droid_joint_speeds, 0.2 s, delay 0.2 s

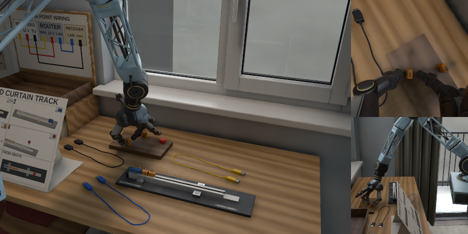R joints 14 46 10 109 43 21 -26, 735 34 52, 20 34 -92, 92 -38 7, 26, tips 0 -26 176, 30 125 156, 0 24 178, -30 119 162. Torso joints 525. Camera -115 -736 666, 76 50 -42, 55 -83 1

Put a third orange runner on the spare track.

[0.00, 0.00, 0.00, 0.00, 0.00, 0.00, 0.00, 0.89, 0.000, 0.000, 0.000, 0.000, 0.000, 0.000, 0.000, -0.005, 0.000, 0.000, 0.000, 0.000, 0.000]
